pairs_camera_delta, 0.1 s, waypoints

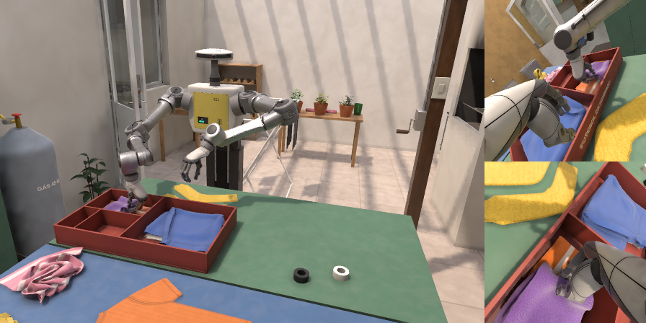R -506 209 1572, -50 75 42, 82 57 -5, 6, tips 15 32 135, 26 54 136, 5 56 136, -12 53 132. L -235 73 1563, -10 96 28, 75 -11 65, 34, tips 14 -26 134, 25 -76 135, 7 -76 135, -12 -77 132. Base. Camera 1595, 2 -94 -34

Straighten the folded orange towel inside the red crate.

R: position x=+1 y=+0 z=+0 rotation rx=-0.2 ry=+0.2 rz=-0.5 grip=-6 thumb thumb_x=+5 thumb_y=+41 thumb_z=-17 index index_x=-7 index_y=-21 index_z=-10 middle middle_x=+0 middle_y=-14 middle_z=-7 ring ring_x=+0 ring_y=-1 ring_z=-1 | L: position x=+0 y=+0 z=+0 rotation rx=+0.2 ry=-0.7 rz=-0.6 grip=-1 thumb thumb_x=+1 thumb_y=-1 thumb_z=+0 index index_x=+0 index_y=+0 index_z=+0 middle middle_x=+0 middle_y=+1 middle_z=+0 ring ring_x=+0 ring_y=+1 ring_z=+0 | base forward=+0 left=+0 turn_left=+0.0
